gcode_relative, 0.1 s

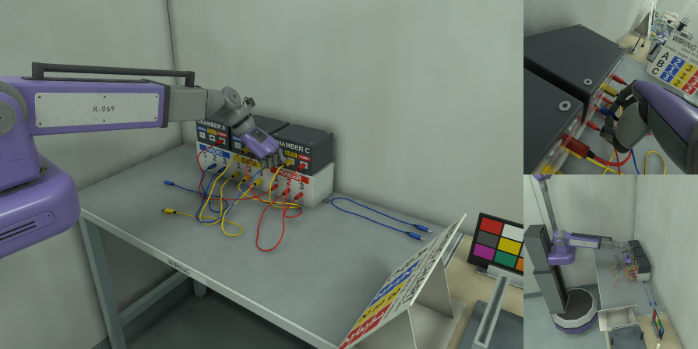R 706 -40 882, 27 14 -95, 20 -98 -9, 0, tips 19 36 104, 19 58 104, 7 32 73, -8 29 66, -17 31 59. Base. Camera -87 -808 1423, 62 63 -46, 71 -71 -2

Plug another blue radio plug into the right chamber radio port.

G91 G1 X0.7 Y-1.3 Z0.2
